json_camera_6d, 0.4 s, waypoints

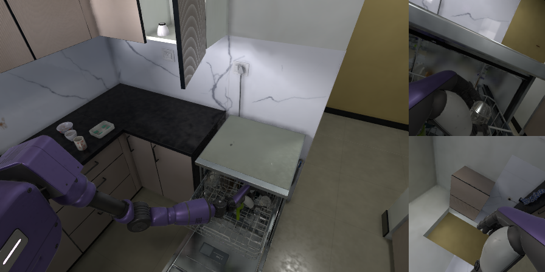R -14 364 356, 19 -76 62, 98 10 -18, 168, tips 26 -19 216, 37 182 218, 7 183 219, -22 184 213, -49 181 180. L 389 428 1505, 88 42 21, -21 75 -63, 56, tips 26 -40 217, 42 -122 219, 11 -123 219, -17 -70 107, -37 -70 97. Camera 1949, -2 -76 -65
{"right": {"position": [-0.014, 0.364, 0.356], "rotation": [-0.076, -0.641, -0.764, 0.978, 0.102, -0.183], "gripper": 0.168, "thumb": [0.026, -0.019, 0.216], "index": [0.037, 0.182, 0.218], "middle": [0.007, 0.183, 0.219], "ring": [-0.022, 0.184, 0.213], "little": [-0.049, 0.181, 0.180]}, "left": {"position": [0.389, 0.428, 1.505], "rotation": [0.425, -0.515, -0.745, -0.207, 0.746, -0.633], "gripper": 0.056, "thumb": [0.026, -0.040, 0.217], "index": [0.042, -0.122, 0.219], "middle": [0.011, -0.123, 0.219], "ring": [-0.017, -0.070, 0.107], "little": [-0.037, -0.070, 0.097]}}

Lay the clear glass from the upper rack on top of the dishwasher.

{"right": {"position": [-0.013, 0.365, 0.355], "rotation": [-0.076, -0.641, -0.764, 0.977, 0.103, -0.184], "gripper": 0.168, "thumb": [0.026, -0.018, 0.216], "index": [0.037, 0.182, 0.218], "middle": [0.007, 0.183, 0.219], "ring": [-0.022, 0.184, 0.213], "little": [-0.049, 0.181, 0.180]}, "left": {"position": [0.375, 0.395, 1.489], "rotation": [0.334, -0.530, -0.780, -0.195, 0.770, -0.607], "gripper": 0.040, "thumb": [0.028, -0.069, 0.211], "index": [0.040, -0.112, 0.217], "middle": [0.011, -0.108, 0.215], "ring": [-0.018, -0.072, 0.099], "little": [-0.037, -0.072, 0.090]}}
